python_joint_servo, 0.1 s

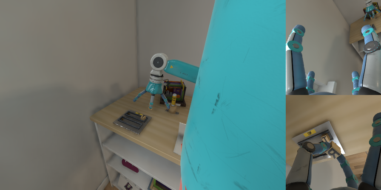R joints -9 49 10 117 -126 99 81, 312 -476 117, 12 5 -99, -36 93 0, 23, tips 0 -18 123, 88 0 115, 0 18 123, -88 0 115. L joints 11 42 20 115 -64 72 -128, 410 290 410, 36 -93 -7, -92 -37 11, 126, tips 0 73 123, 73 0 123, 0 -73 123, -73 0 123. Torso joints 609. Base. Head -59 25. Camera 123 -79 376, 47 -78 -42, -86 -51 0
right.servo_j([-0.156, 0.851, 0.181, 2.043, -2.203, 1.726, 1.410])
right.gripper.move(0.023)
right.move_thumb(0.000, -0.018, 0.123)
right.move_index(0.088, 0.000, 0.115)
right.move_middle(0.000, 0.018, 0.123)
right.move_ring(-0.088, 0.000, 0.115)
left.servo_j([0.185, 0.727, 0.352, 2.003, -1.122, 1.262, -2.226])
left.gripper.move(0.126)
left.move_thumb(0.000, 0.073, 0.123)
left.move_index(0.073, 0.000, 0.123)
left.move_middle(0.000, -0.073, 0.123)
left.move_ring(-0.073, 0.000, 0.123)
torso.move(0.609)
base.move(0.000, 0.000, 0.000)
head.move(-1.030, 0.437)

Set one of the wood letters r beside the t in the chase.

right.servo_j([0.029, 0.858, -0.005, 1.868, -2.256, 1.742, 1.625])
right.gripper.move(0.008)
right.move_thumb(0.000, -0.015, 0.122)
right.move_middle(0.000, 0.014, 0.122)
left.servo_j([0.185, 0.727, 0.352, 2.003, -1.121, 1.263, -2.226])
